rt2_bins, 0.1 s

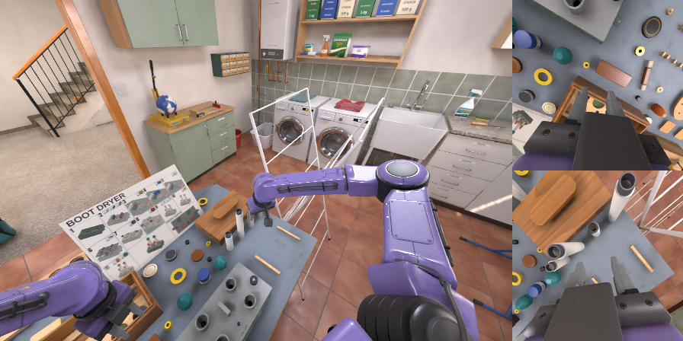R 535 -291 168, 30 -3 -95, -12 -99 -1, 48. L 408 169 153, -9 -8 -99, -66 75 0, 35. Base. Camera 126 -44 743, 69 -41 -59, -50 -86 0

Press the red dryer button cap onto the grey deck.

0 131 126 129 128 127 128 123 139 140 129 125 129 154 151 128 128 128
